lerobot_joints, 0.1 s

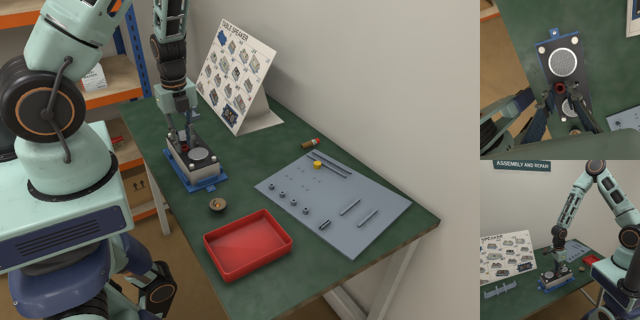R joints -8 41 41 131 -61 30 4, 283 249 87, 0 0 -100, 100 7 0, 23. Torso joints 415. Base. Camera 119 -537 635, 31 72 -62, 91 -42 -3
{"j1.pos": -7.6, "j2.pos": 41.4, "j3.pos": 41.3, "j4.pos": 130.9, "j5.pos": -60.6, "j6.pos": 29.8, "j7.pos": 3.9, "grip.pos": 17, "t1.pos": 414.8, "forward.pos": 0.0, "left.pos": 0.0, "turn_left.pos": 0.0}

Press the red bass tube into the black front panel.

{"j1.pos": -7.9, "j2.pos": 41.2, "j3.pos": 41.1, "j4.pos": 131.0, "j5.pos": -60.9, "j6.pos": 29.5, "j7.pos": 4.4, "grip.pos": 0, "t1.pos": 415.2, "forward.pos": -0.1, "left.pos": 0.0, "turn_left.pos": 0.0}
